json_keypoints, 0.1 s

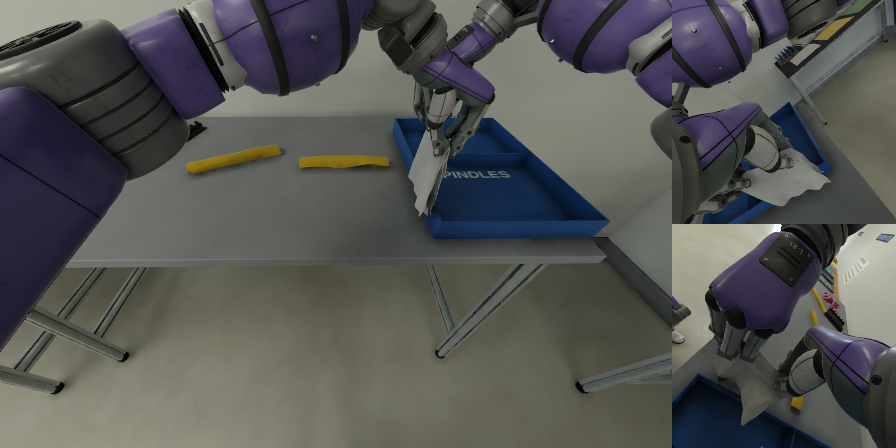R 630 -179 1053, 6 -9 -99, 1 100 -9, 0, tips 16 36 125, 21 52 126, 4 48 127, -12 47 122. L 536 -175 1052, 6 -11 -99, 1 99 -11, 0, tips 13 -36 125, 22 -51 126, 3 -50 126, -13 -47 122. Base. Head 0 46. Camera 187 0 1240, 70 0 -72, 0 -100 0
{"right": {"points": [622.2, -167.5, 1172.7, 629.6, -188.8, 1054.4, 629.8, -168.8, 1052.5], "thumb": [15.5, 36.4, 125.2], "index": [21.0, 51.9, 126.1], "middle": [4.2, 48.4, 126.5], "ring": [-12.3, 47.0, 121.7]}, "left": {"points": [528.3, -161.7, 1171.3, 535.8, -165.4, 1051.2, 535.6, -185.5, 1053.5], "thumb": [13.2, -35.5, 125.4], "index": [21.8, -51.2, 125.8], "middle": [3.5, -50.4, 126.2], "ring": [-12.5, -47.2, 121.9]}, "base": [0.0, 0.0, 0.000], "head": [0.000, 0.800]}

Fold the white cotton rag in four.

{"right": {"points": [624.3, -185.9, 1174.3, 632.8, -211.3, 1056.8, 632.9, -191.4, 1054.3], "thumb": [15.5, 48.3, 121.3], "index": [20.3, 45.0, 123.9], "middle": [4.6, 43.8, 124.3], "ring": [-12.3, 46.8, 121.6]}, "left": {"points": [530.5, -180.2, 1172.8, 538.9, -188.1, 1053.0, 538.7, -207.9, 1055.9], "thumb": [15.6, -49.1, 120.8], "index": [20.7, -43.8, 123.0], "middle": [4.4, -45.8, 123.4], "ring": [-12.0, -46.5, 121.2]}, "base": [0.0, -0.1, 0.000], "head": [0.000, 0.798]}
